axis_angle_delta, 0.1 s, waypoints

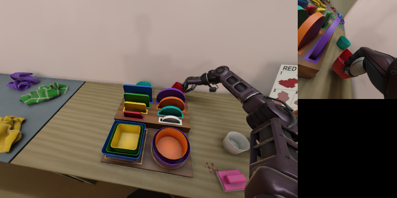R 602 -281 93, 14 22 -97, 53 81 26, 0, tips 13 32 104, 18 42 106, 4 42 105, -11 40 103, -24 40 92. Base. Head -6 45. Camera 132 -12 519, 70 -7 -71, -11 -99 0

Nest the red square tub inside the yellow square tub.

position: -2.4 2.8 15.1; rotation: -0.03 0.58 0.81 0.4; thumb: 0.1 1.8 -0.7; index: -0.2 -1.2 -0.5; middle: 0.0 -0.2 -0.2; ring: 0.0 -0.1 -0.1; little: 0.0 0.0 0.0
base: 0.0 0.0 0.0
head: -0.8 -0.4
